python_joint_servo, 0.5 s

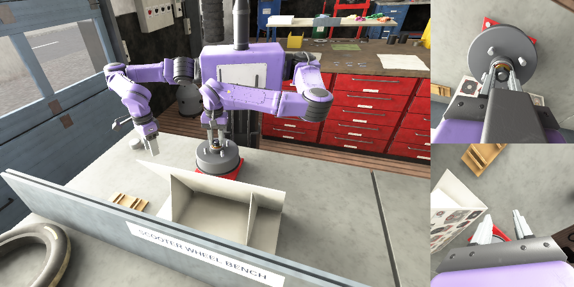R joints 133 88 51 129 -50 -112 -56, 380 -340 173, 0 0 -100, -72 -69 0, 46. L joints 84 2 94 107 -55 -118 -43, 304 -102 152, 0 0 -100, 13 99 0, 29. Torso joints 824. Base. Camera 1030 -16 672, -80 -10 -59, -8 99 -7
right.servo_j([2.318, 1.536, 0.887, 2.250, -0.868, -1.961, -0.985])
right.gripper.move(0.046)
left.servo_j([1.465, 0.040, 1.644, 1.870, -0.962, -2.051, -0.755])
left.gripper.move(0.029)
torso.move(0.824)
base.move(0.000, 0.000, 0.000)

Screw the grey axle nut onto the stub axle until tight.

right.servo_j([2.322, 1.536, 0.891, 2.249, -0.860, -1.968, -0.981])
left.servo_j([1.230, -0.004, 1.796, 1.867, -0.937, -2.396, -1.842])
left.gripper.move(0.000)
torso.move(0.821)
